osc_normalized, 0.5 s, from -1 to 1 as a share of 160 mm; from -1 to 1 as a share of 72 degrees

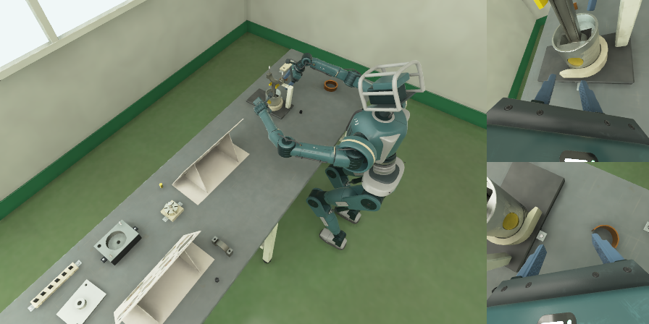R 670 -247 71, 43 26 -87, 60 -80 5, 88. L 669 24 88, 36 -72 -60, -84 3 -54, 46. Base. Camera -46 1217 1409, 35 -47 -81, -82 -58 -1

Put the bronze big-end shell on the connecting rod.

[0.013, -0.107, -0.024, 0.005, 0.034, -0.266, -0.60, -0.003, 0.004, 0.000, 0.000, 0.000, 0.000, 0.17, 0.000, 0.000, 0.000]
